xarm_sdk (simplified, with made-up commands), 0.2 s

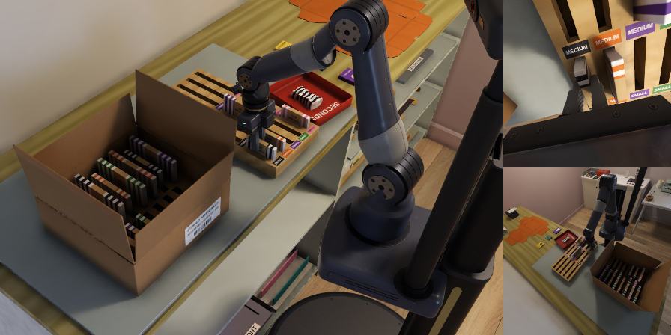R 423 -95 76, -12 1 -99, -24 -97 2, 14. Base. Camera 66 1012 1121, 23 -68 -70, -93 -37 6
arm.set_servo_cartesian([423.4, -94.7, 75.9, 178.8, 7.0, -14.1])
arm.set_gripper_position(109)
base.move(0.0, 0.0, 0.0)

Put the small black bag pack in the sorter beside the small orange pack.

arm.set_servo_cartesian([423.6, -94.7, 75.7, 178.8, 7.0, -14.1])
arm.set_gripper_position(79)
base.move(-0.1, 0.0, 0.0)
